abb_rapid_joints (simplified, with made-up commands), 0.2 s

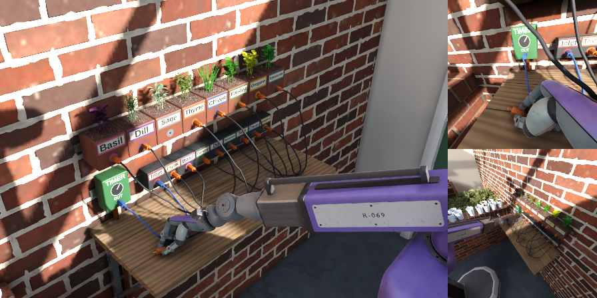R joints -17 68 94 44 -21 7, 687 287 14, 8 69 -72, 99 -14 -3, 0, tips 16 39 121, 16 63 122, 7 32 70, -8 28 65, -17 31 57. Torso joints 709. Base. Camera -27 817 878, 58 -62 -53, -73 -68 0
MoveAbsJ [-16.8,67.9,94.0,43.6,-21.5,6.5], v10, fine, tool0;
g_MoveTo 0.0;
Set_thumb [16.0,39.1,121.2];
Set_index [15.6,63.1,122.2];
Set_middle [7.1,32.1,70.4];
Set_ring [-7.8,28.2,65.0];
Set_little [-16.7,31.0,56.8];
Set_torso [709.2];
Set_base [0.0,0.0,0.0];

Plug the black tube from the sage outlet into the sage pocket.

MoveAbsJ [-16.8,68.8,90.6,42.2,-22.2,8.1], v80, fine, tool0;
Set_thumb [15.0,41.1,120.1];
Set_index [16.6,59.1,121.2];
Set_middle [7.1,32.6,71.9];
Set_ring [-7.8,29.2,63.0];
Set_little [-15.9,30.7,58.3];
Set_base [0.0,0.1,0.0];
